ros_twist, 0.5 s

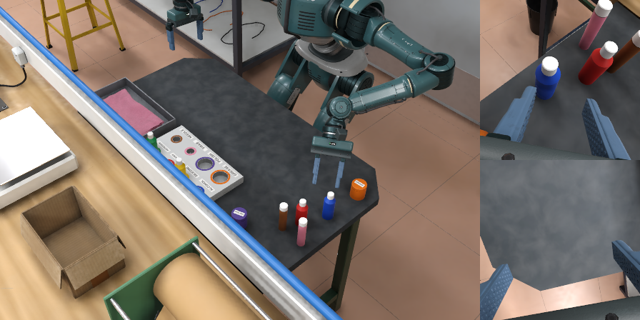R 411 -235 165, 8 9 -99, 100 0 8, 110. L 482 503 93, 57 40 -71, 58 -81 1, 52. Base. Camera 1327 1141 1212, -45 -54 -71, -76 65 -1

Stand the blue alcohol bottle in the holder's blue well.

right_twist: {linear: {x: 0.000, y: 0.000, z: 0.000}, angular: {x: 0.00, y: 0.00, z: 0.00}}
right_gripper: {position: 0.110}
left_twist: {linear: {x: -0.007, y: 0.028, z: -0.002}, angular: {x: -0.01, y: 0.00, z: 0.04}}
left_gripper: {position: 0.052}
cmd_vel: {linear: {x: 0.000, y: 0.000}, angular: {z: 0.000}}
